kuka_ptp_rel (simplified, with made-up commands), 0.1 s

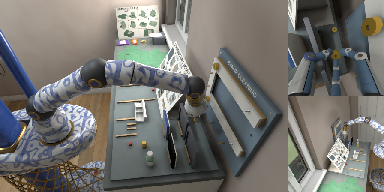R joints 16 51 14 59 8 57 30, 719 -23 170, 26 27 -93, 74 -67 2, 20, tips 0 -18 146, 16 9 146, -15 9 146. Torso joints 590. Base. Camera 460 -555 801, 3 74 -67, 100 -8 -4

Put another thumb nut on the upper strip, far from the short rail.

PTP_REL {A1 0.13, A2 -1.80, A3 0.06, A4 2.19, A5 -0.47, A6 -1.35, A7 -1.02}
GRIP(5.4)
